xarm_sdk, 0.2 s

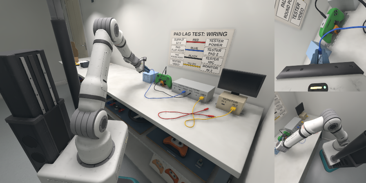R 256 676 133, 61 52 -59, 2 -76 -65, 11. Base. Camera 299 -367 434, -12 89 -43, 99 12 -2
arm.set_servo_cartesian([256.1, 676.4, 132.6, -132.2, -28.3, -26.2])
arm.set_gripper_position(84)
base.move(0.0, 0.0, 0.0)

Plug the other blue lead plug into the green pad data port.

arm.set_servo_cartesian([282.4, 664.9, 146.2, -133.5, -44.0, -14.3])
arm.set_gripper_position(0)
base.move(-0.2, 0.0, 0.0)
